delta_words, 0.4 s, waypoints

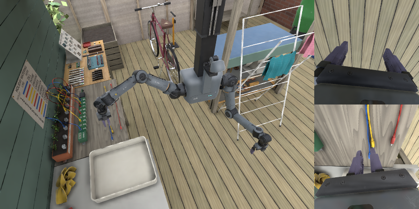R -481 1078 813, -1 99 -17, 90 9 42, 22. L 772 1534 769, 0 100 0, 98 0 20, 94. Base. Camera 1976, -6 74 67, 100 9 0

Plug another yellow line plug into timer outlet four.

R right 13 down 7 near 2 tipaway 1 cw 3 tipright 5 L right 0
